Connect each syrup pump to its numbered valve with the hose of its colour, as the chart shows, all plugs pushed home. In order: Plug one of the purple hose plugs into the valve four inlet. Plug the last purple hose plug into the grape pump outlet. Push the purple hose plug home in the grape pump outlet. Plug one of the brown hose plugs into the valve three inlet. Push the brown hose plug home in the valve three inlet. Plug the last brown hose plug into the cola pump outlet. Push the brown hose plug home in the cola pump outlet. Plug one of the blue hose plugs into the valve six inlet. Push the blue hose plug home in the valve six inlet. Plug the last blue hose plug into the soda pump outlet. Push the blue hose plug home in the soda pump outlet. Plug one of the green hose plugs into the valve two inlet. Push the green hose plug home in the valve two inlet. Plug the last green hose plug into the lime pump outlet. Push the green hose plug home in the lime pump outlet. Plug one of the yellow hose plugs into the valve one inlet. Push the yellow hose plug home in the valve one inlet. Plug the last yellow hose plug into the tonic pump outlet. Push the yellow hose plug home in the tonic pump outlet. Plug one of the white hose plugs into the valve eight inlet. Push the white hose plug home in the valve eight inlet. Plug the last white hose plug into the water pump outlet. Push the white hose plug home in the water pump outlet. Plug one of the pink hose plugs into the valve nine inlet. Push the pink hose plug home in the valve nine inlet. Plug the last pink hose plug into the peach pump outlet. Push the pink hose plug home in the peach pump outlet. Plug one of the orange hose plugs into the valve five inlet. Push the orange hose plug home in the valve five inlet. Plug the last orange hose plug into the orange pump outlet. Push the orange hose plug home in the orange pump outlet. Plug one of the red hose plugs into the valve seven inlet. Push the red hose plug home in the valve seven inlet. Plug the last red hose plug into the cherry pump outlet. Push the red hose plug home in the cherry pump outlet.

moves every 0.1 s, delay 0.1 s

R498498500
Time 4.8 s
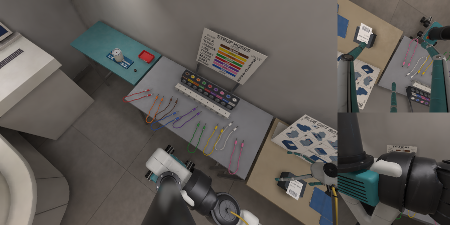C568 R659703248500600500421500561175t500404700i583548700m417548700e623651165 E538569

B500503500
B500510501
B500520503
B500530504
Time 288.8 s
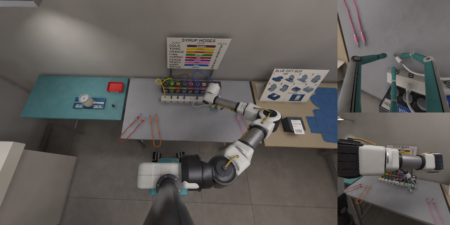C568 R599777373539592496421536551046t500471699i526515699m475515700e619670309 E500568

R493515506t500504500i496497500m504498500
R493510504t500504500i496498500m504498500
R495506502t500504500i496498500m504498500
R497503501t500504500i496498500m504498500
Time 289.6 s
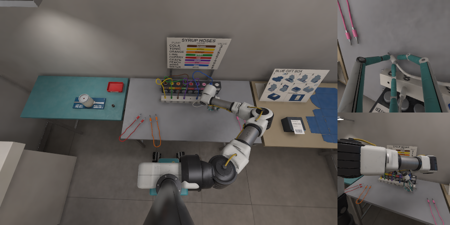C568 R596784376540592496421536550023t500482699i515509699m485509699e615674312 E500568

R498499499t500504500i496498500m504498500
Rt500504500i496497500m504498500
Rt500501500i499499500m501499500
Rt500505498i492495497m508495497
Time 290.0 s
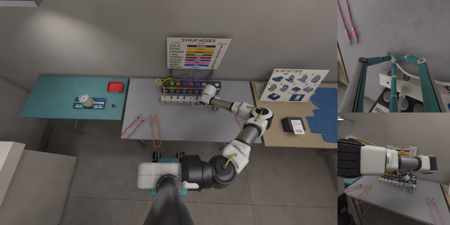C568 R596784376540592496421536550015t500486700i512507700m488507700e614675312 E500568

Rt500511496i485492494m515492494
Rt500514495i482489492m519490492
Ri482490492
R499498499t500512496m517491492
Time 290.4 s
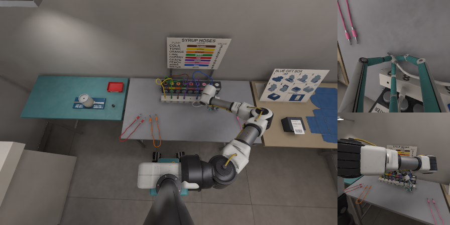C568 R596784376540592496421536550012t500488699i511506699m490505699e614675312 E500568

R500496498
R502493498
R502486499
R502478501e506488497
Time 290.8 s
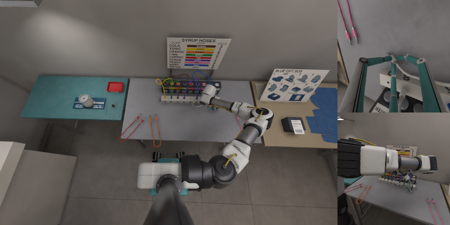C568 R596783376540592496421536550011t500488698i511506699m490505699e615674312 E500568

R502468503500500501500e508483496
R502458505501500503500e512479492
R503446504503501506500e519476483
R504436503505501509500e524471476
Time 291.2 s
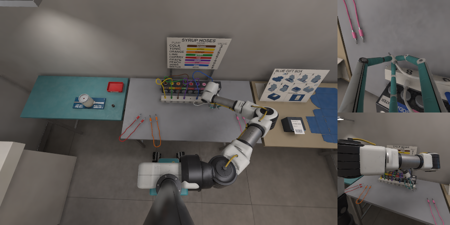C568 R597772377538593497420534550011t500488698i511506699m490505699e619667309 E500568

R505428500506501512500
R505424498507501513500
R505422497507501515500i482490492m517493493
R505422497508501516500
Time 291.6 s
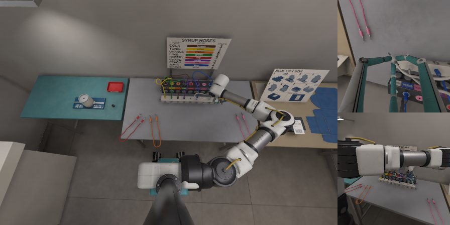C568 R598750378525597504417519553011t500488698i511506699m490505699e628658298 E500568

R506422498508501518500
R506425501508501519500
R507431514508501519500
R507440531508501519500e502485493
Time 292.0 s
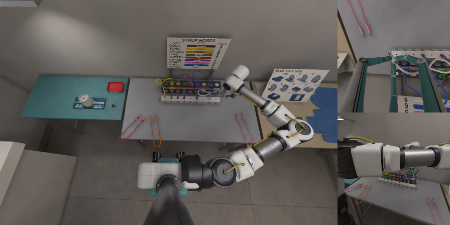C568 R599725379505599513416497555011t500488698i511506699m490505699e634652286 E500568

R508455549508501519500
R508468562508501519500
R508477568508501519500
R508484569508501518500
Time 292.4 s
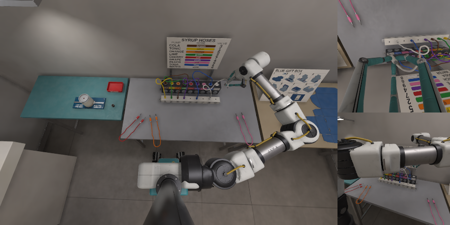C568 R600710396484596521420474554011t500488698i511506699m490505699e631648293 E500568

R507499565507501517500t500511496i480491492
R506518556507501515500
R505542537506501514500e482520527
R504560518505501511500e491525511
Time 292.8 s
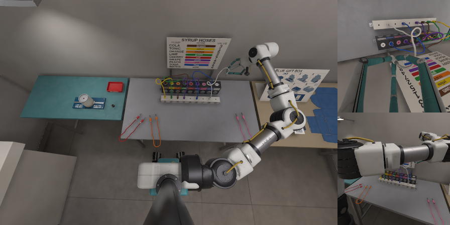C568 R602709416467590527427457553011t500488698i511506699m491506699e624650303 E500568

R503568504504501508500
R501568499
R499561498
R498552498
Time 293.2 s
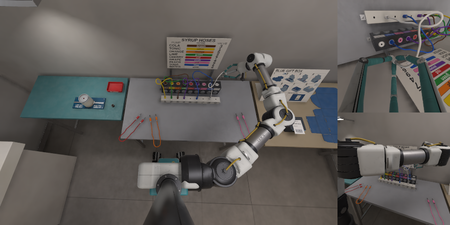C568 R602730421458585531432447551011t500488698i511506699m491506699e622658306 E500568

R498540498
R499528498
R499516498i479492491
hold
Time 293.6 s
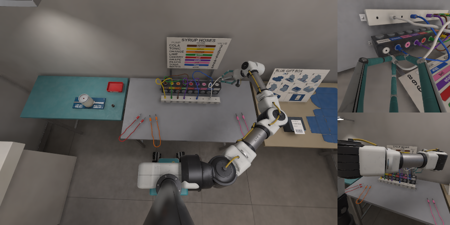C568 R602746421457585531432447551011t500488698i511506699m491506699e620665307 E500568

hold
hold
hold
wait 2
R497500501500500499500
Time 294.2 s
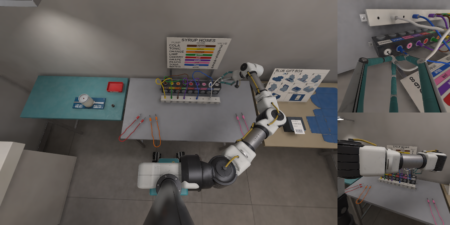C568 R602748421457585532432447551011t500488698i511507699m490506699e620666308 E500568

R496503503499500498500
R494506505497500498500
R494507505497500498500
R496506503
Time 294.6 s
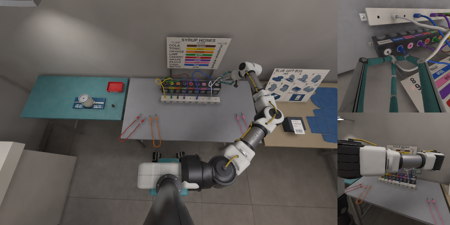C568 R602750422459586530431449552011t500488698i511507699m490506699e618666310 E500568

R498506501t501510497m517492493
R499506499500501499500
R498505498e495501507
R498504498
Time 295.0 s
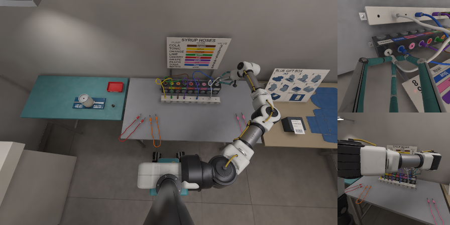C568 R601753423460587529431450553011t500488698i511507699m490506699e616668312 E500568

hold
R498499499500500500500
hold
hold
hold
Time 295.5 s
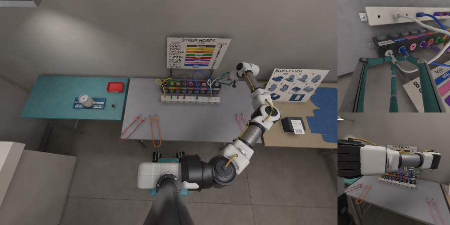C568 R601754423460587529431451553011t500488698i510507699m490506699e616667313 E500568

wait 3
R498497499
hold
hold
R498498497t501513496i475488488m523490490
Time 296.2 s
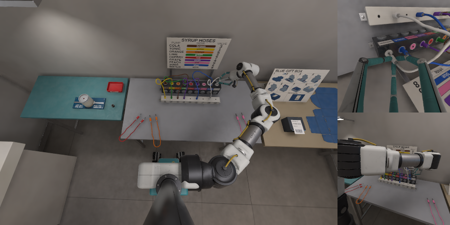C568 R601754423460587529431451553011t500488698i510507699m490506699e615667313 E500568

R499499496t501514495i474487487m524490489
R499502496t501514495i473487487
R499505497t501514495
R499507498
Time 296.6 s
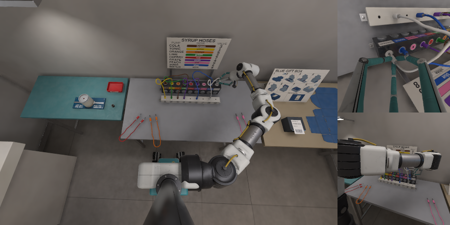C568 R601754423460587529431451553011t500489698i510507699m490506699e616667312 E500568

R499508498
R499507497
Rt501512496i474487487m524489489
hold
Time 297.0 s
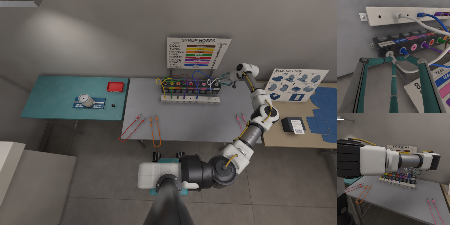C568 R602755423460587530431450553011t500490697i510508699m490507699e616668313 E500568

hold
hold
hold
hold
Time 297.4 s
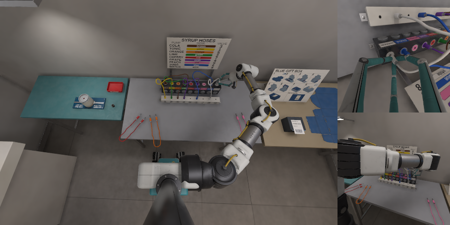C568 R601757423460587529431450553011t500489698i510507699m490506699e615669313 E500568

R498499498t501509497i479489490m520491492
R497498499499500499500t500504499i492496497m508496497
R496497500496500495500t500499500i500501500m499500500
R494496500493500490500t500499500i501501500m499501500
R493495501490500486500t500498500i501501500m499501500
R492495501489499484500t500498500i501501500m498501500
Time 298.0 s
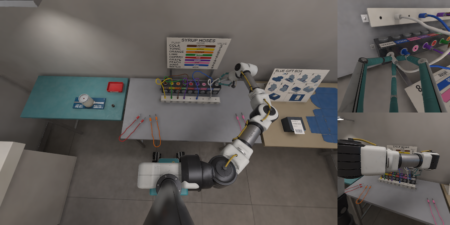C568 R601756423464590526429455555014t500488698i512508699m489507699e614668315 E500568

R493495501489500484500t500498500i502501500m498501500
R494495501490500484500
R496496500493500488500t500500499
R497496500496500493500
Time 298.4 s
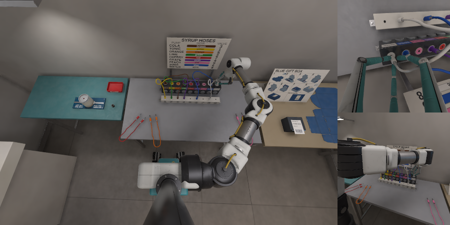C568 R600756423480597514423476559019t500485698i514509699m487508699e607665321 E500568

hold
R499498498
hold
Rt500499501i501500500m498501500
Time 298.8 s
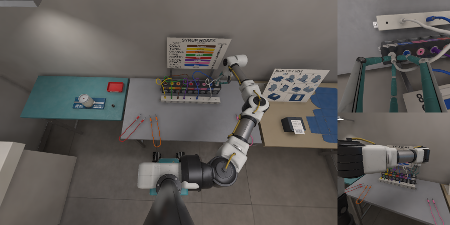C568 R601756423486598511421482559019t500485697i514509699m487508699e604664324 E500568

Rt500498502
Rt500497501i502500500m498501500
R499499497t500498501
Rm499500500
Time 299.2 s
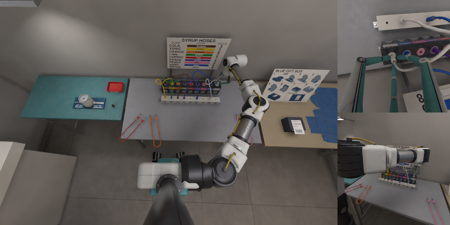C568 R601756423486598511421482559024t500482699i516509699m485510699e604664324 E500568

hold
hold
Rt500502500i498499500m502499500
Rt500505500i496498500m504498500
hold
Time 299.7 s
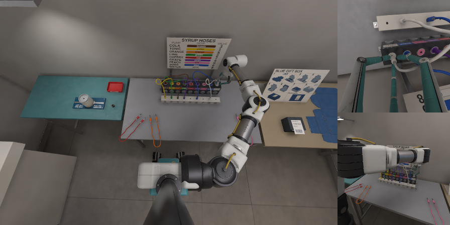C568 R601756422486598511421482559022t500483699i515509699m485509699e604664324 E500568

R499499498t500505500i496498500m503498500
Rt500505500i497498500m503498500
Rt500499500i497498500m504498500
R498498498t500505498i494496498m506496498
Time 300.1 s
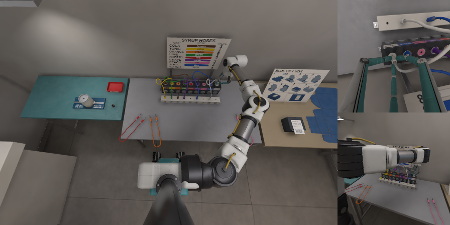C568 R601756422486598511421482559014t500488700i512507699m488507700e604664324 E500568

Rt500519493i479488491m521487491
Rt500530487i465480481m535480481
Rt500533485i461478477m539477477
hold
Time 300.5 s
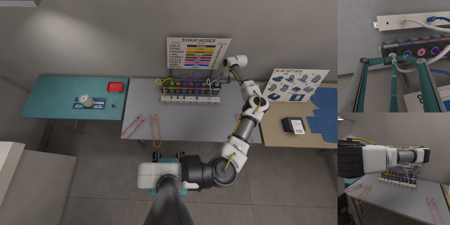C568 R601756422486598511421482559009t500490698i510506699m491506699e604664324 E500568

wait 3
R498498498
R498502498
R498506498
R498510497
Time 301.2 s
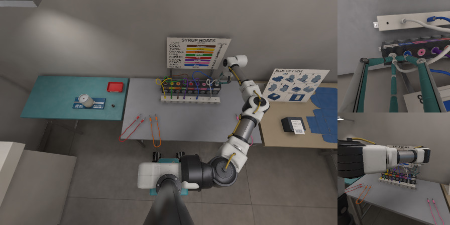C568 R601757423486598511421482559009t500491698i510506699m491506699e604665324 E500568

R498514497
R498518497
R498520498
R498519498
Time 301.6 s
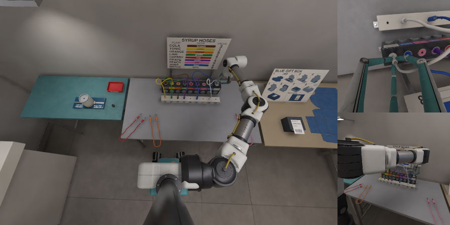C568 R602757424486598512422482559008t500491697i510507699m491506698e604666325 E500568

R498516498
hold
hold
hold
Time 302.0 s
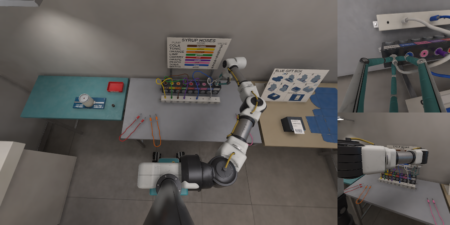C568 R602760424486598512422482559008t500492697i510507699m491506698e603667326 E500568

R498504497t500525489i466479481m533480481
R498499497t500506496i486491492m514492492
R498498498t500485501i509504500m491505500
R498496498t500478502i518509501m482510501
R499493497t500477503i520511502m480512502
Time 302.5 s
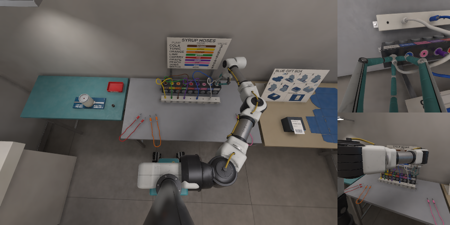C568 R601760423486598511421482559012t500488697i511507697m489506697e603667325 E500568

R499489497t500490501i512507501m489507501e499494503
R499484497i503502500m498501500
R500478497t500502500i499499500
R501469496t500501500
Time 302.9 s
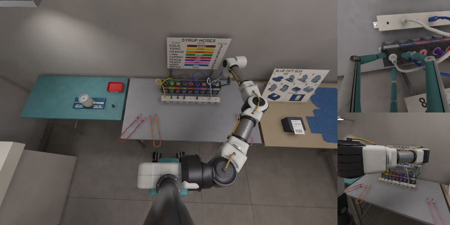C568 R601758422486598511421482559054t500467699i529517699m471517699e604665324 E500568

R501459496
R501447495
R501438495e507475497
R500430494e507470496
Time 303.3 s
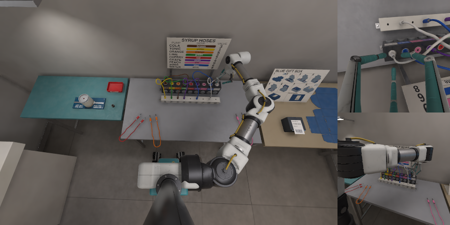C568 R602746422486598511421482559051t500468699i528515699m472516699e608659321 E500568

R500425492e505467497
R501421491
R501421489
R498423483
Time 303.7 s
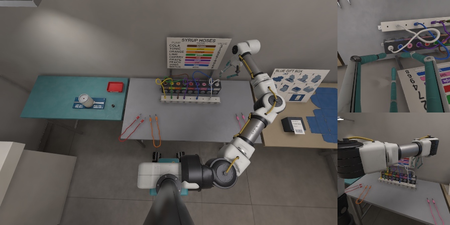C568 R603719420486598511422482559051t500468699i528516699m472516699e612646318 E500568

R493432473
R483456458e526485470
R474483445e535497458
R467508437e537506453
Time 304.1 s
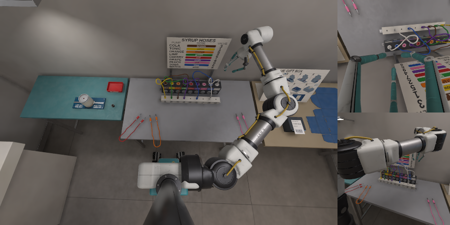C568 R601700413486598511421482559051t500468699i528516699m472516699e617640312 E500568

R464521434e534513454
R462528434e529513456
R461529436
R463528439
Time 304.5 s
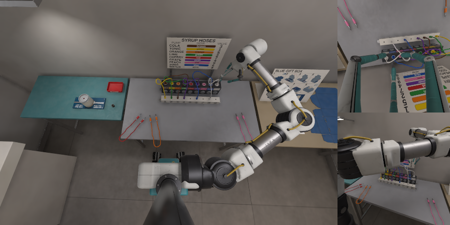C568 R589706390487598511421483559051t500468699i528516699m472516699e630644293 E500568

R466526444
R471522451
R476518459
R481513468
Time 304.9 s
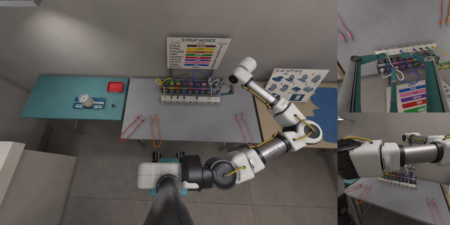C568 R579713374487598511421482559051t500468699i528516699m472516699e634647286 E500568

R486509476
R491505485
hold
R497500497
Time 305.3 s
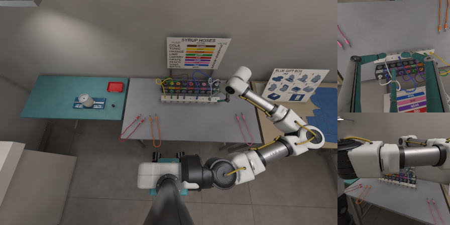C568 R574717365486598511421482559051t500468699i528516699m472516699e636648282 E500568

hold
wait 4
R499499500
hold
R499499500
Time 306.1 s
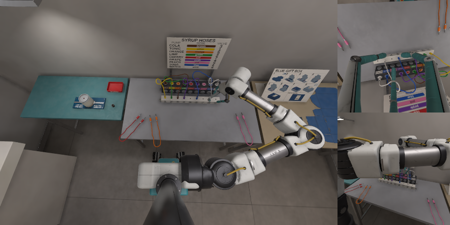C568 R574718365486598511421482559051t500468699i528516699m472516699e636649282 E500568

hold
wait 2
B500495500
B499485500
B498474500
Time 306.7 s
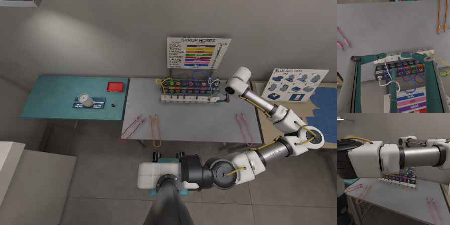C568 R575718365486598511421483559051t500468699i528516699m472516699e639649281 E500568

B498464500
B498456500
B497449500
B497445500
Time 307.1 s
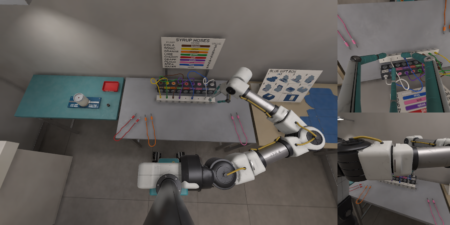C568 R577718365486598511421483559051t500468699i528516699m472516699e643649280 E500568

B497443500
B497442500
B496443500
B497447500
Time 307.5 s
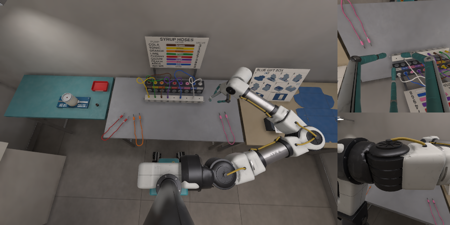C568 R576718365486598511422482559051t500468699i528516699m472516699e637649281 E500568

B497452500
B498458499
B498467500
B499476500
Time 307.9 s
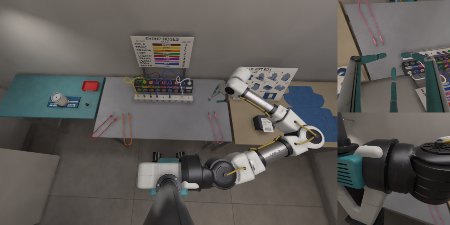C568 R573718365486598511422482559051t500468699i528516699m472516699e634649282 E500568

B499487500
hold
hold
R496504497502496499500 B500500500
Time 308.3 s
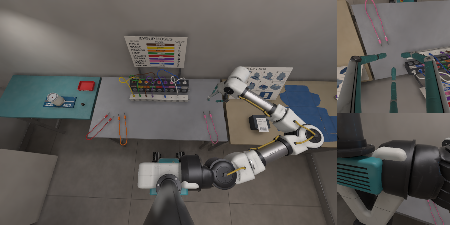C568 R571718365486598511422482559051t500468699i528516699m472516699e632648283 E500568

R500512495505491499500
R505521493507485498500
R507525492510481498500
R505529492513476496500
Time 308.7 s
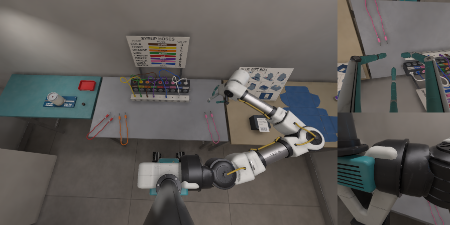C568 R574721364486598514417481552051t500468699i528516699m472516699e637650280 E500568

R503531491515471495500
R501531491517467492500
R500531492518465491500
R501532494519464489500
